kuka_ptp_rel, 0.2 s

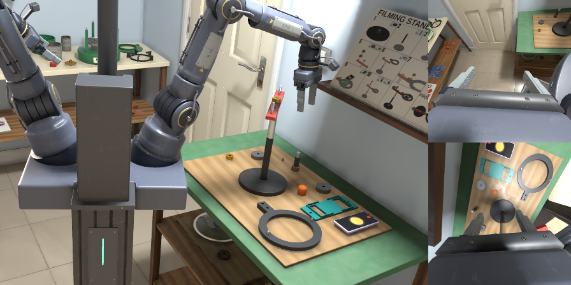R joints 57 0 -20 87 -9 68 58, 117 -632 1141, -6 -10 -99, -73 69 -3, 73. L joints 7 -14 -8 121 32 54 76, 370 204 1194, 46 -61 -64, -87 -44 -20, 110. Torso joints 586. Base. Camera -1337 -54 1717, 88 -17 -44, -14 -98 10

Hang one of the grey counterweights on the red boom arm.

R: PTP_REL {A1 3.95, A2 3.57, A3 -3.50, A4 0.65, A5 4.30, A6 -6.82, A7 -13.31}
